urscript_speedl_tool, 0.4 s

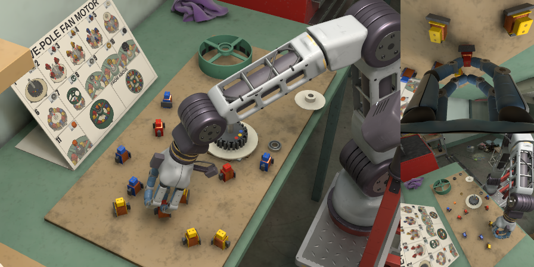R -109 927 748, -41 91 -6, 13 0 -99, 9, tips 18 -12 146, 18 13 146, -18 6 144, -18 -6 144. Base. Camera 1005, -1 70 72, 100 1 0

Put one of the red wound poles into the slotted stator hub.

speedl(in_tool([0.053, -0.065, -0.196, 0.25, 0.01, 0.53]), a=5)
rq_move(255)
set_thumb([0.000, 0.000, 0.000])
set_index([0.000, -0.002, 0.001])
set_middle([0.000, 0.000, 0.000])
set_ring([0.000, 0.000, 0.000])
set_base([0.000, 0.000, 0.000])
